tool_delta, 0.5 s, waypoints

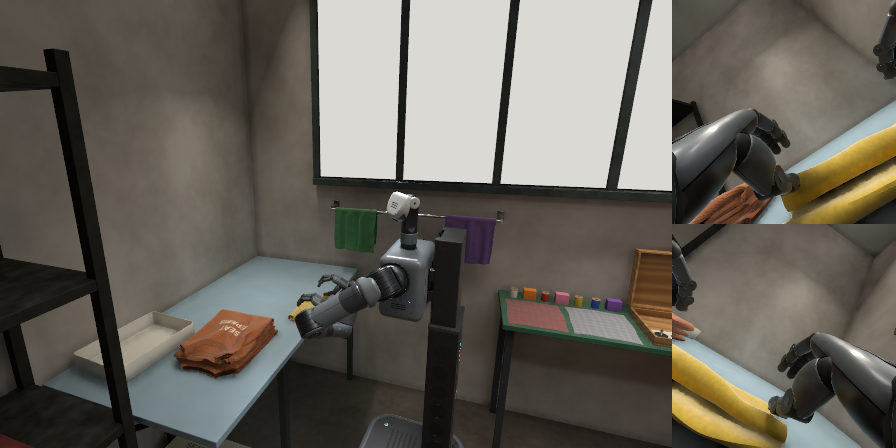R -72 811 1762, -83 54 16, -51 -84 19, 38, tips 17 20 124, 26 74 125, 6 74 125, -15 74 121. L -147 810 1567, -77 53 36, 49 85 -18, 40, tips 17 -19 123, 26 -75 124, 6 -75 124, -15 -75 121. Base. Camera 1680, 0 26 97, 100 1 0

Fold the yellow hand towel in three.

R503482472504500501512t500493500i500507500m500506500r499506500 L502517472496500500512t500507500i501493500m500493500r499493500
